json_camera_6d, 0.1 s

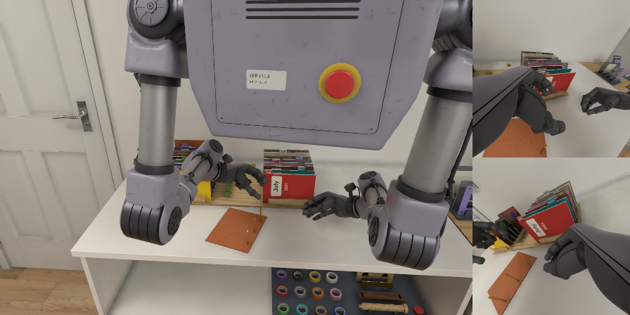R 221 166 992, -87 42 25, 12 -32 94, 4, tips 15 37 125, 21 57 125, 5 57 125, -12 57 122, -30 58 110. L 75 96 994, 75 66 10, -29 45 -84, 65, tips 15 -7 124, 24 -87 126, 5 -86 125, -11 -40 66, -27 -38 59. Base. Camera 690, -2 -89 -46
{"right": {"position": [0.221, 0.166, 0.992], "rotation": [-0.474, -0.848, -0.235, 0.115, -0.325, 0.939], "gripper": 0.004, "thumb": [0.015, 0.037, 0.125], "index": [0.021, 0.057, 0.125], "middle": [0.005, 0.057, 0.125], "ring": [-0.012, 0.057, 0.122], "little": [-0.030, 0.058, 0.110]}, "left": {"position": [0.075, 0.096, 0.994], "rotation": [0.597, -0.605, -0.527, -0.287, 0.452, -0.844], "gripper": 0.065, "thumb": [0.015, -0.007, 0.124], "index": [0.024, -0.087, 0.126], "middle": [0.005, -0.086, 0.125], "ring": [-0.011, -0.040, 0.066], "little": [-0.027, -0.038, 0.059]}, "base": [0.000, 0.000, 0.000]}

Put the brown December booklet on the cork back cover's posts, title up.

{"right": {"position": [0.221, 0.166, 0.992], "rotation": [-0.474, -0.848, -0.236, 0.115, -0.325, 0.939], "gripper": 0.004, "thumb": [0.015, 0.037, 0.125], "index": [0.021, 0.057, 0.125], "middle": [0.005, 0.056, 0.125], "ring": [-0.012, 0.057, 0.122], "little": [-0.031, 0.058, 0.110]}, "left": {"position": [0.072, 0.047, 1.003], "rotation": [0.584, -0.628, -0.515, -0.253, 0.461, -0.850], "gripper": 0.046, "thumb": [0.015, -0.018, 0.124], "index": [0.023, -0.076, 0.125], "middle": [0.005, -0.075, 0.125], "ring": [-0.011, -0.040, 0.066], "little": [-0.027, -0.038, 0.059]}, "base": [0.000, 0.000, 0.000]}
